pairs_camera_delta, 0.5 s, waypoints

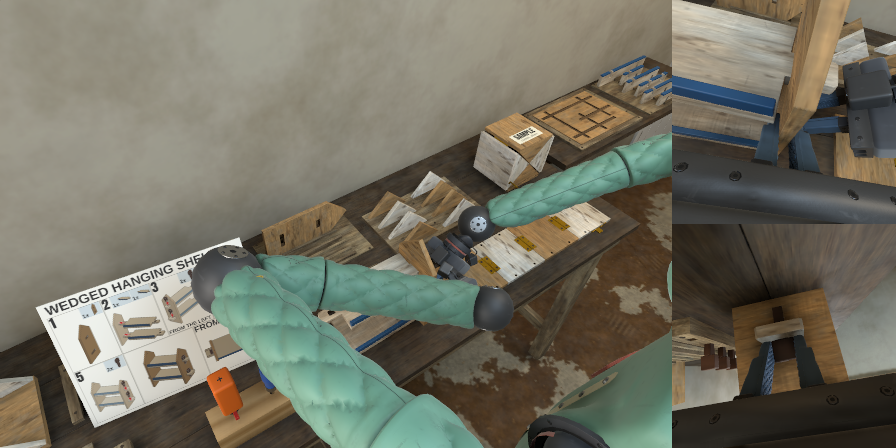R 209 157 1190, -63 76 16, 56 59 -58, 24. L 212 155 1116, -41 -4 91, 84 -40 37, 12. Base. Camera 1045, -3 -69 -72

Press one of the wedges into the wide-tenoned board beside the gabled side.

R: position x=+0 y=+1 z=+1 rotation rx=-0.3 ry=-0.4 rz=+0.2 grip=+18 | L: position x=+0 y=+0 z=+1 rotation rx=-0.4 ry=-0.3 rz=+0.5 grip=-12 | base forward=+0 left=+0 turn_left=+0.0
